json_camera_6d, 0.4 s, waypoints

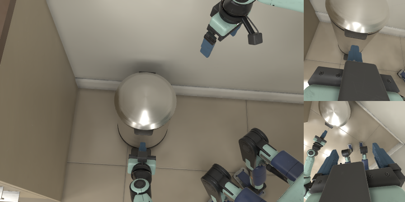R 183 -165 881, -6 36 93, 74 -61 28, 94. L -35 173 1209, 0 -51 86, 100 7 4, 0. Camera 1561, 6 -36 -93
{"right": {"position": [0.183, -0.165, 0.881], "rotation": [-0.668, -0.707, 0.231, 0.742, -0.609, 0.282], "gripper": 0.094}, "left": {"position": [-0.035, 0.173, 1.209], "rotation": [0.080, -0.857, -0.510, 0.997, 0.071, 0.038], "gripper": 0.000}}

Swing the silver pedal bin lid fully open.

{"right": {"position": [0.182, -0.165, 0.882], "rotation": [-0.668, -0.707, 0.231, 0.742, -0.609, 0.282], "gripper": 0.094}, "left": {"position": [-0.035, 0.147, 1.264], "rotation": [0.079, -0.858, -0.508, 0.997, 0.069, 0.039], "gripper": 0.000}}
